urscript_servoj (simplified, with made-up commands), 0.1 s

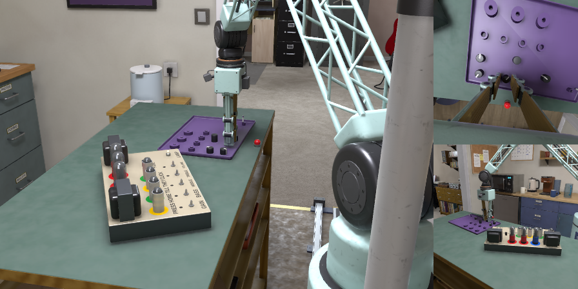R joints 42 43 95 0 42 -60, 641 -555 33, 0 0 -100, 32 -95 0, 32. Torso joints 101. Base. Camera -98 750 595, 48 -80 -37, -86 -52 -1
servoj([0.7357, 0.7539, 1.6578, -0.0062, 0.7290, -1.0520])
rq_move(209)
set_torso([0.101])
set_base([0.000, 0.000, 0.0000])

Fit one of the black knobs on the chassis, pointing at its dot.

servoj([0.7357, 0.7536, 1.6588, -0.0062, 0.7270, -1.0521])
rq_move(255)
